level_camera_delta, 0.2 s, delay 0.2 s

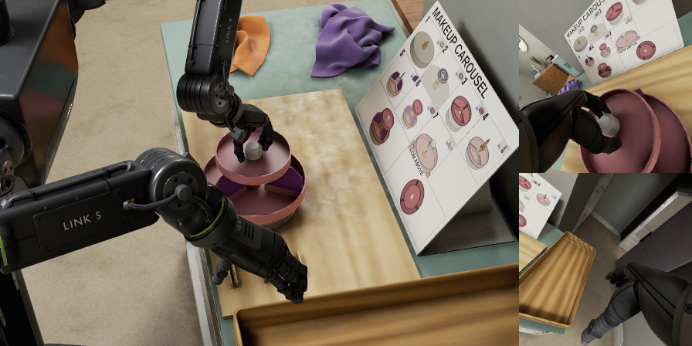R -3 828 651, 0 100 0, 100 0 -8, 81, tips 13 -10 103, 18 89 104, 3 90 105, -11 90 102, -24 88 86. L -14 1059 1135, -1 100 -2, -74 -2 -68, 39, tips 13 -13 105, 20 -65 105, 5 -65 105, -9 -34 55, -18 -33 50. Base. Camera 1205, 0 70 71, 100 0 0

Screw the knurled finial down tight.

R500499501500500500500 L500497502503462500485t500491499i500508500m500508500r500500499l500500500 B500500500
